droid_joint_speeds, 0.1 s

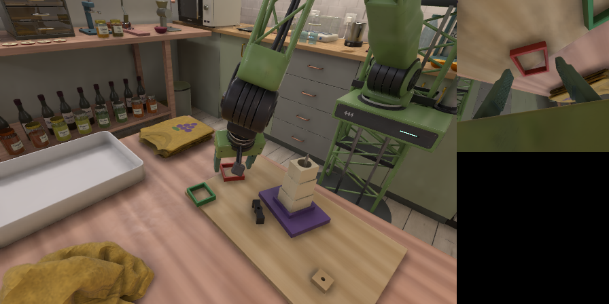R joints 6 45 113 -35 39 -33, 738 -158 38, -22 -34 -91, 84 -55 0, 79. Torso joints 571. Base. Camera 1131 191 437, -61 -57 -56, -71 71 5

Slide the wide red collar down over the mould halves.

[0.00, 0.02, 0.02, -0.04, -0.04, 0.04, 0.24, 0.001, 0.000, 0.000, 0.00]
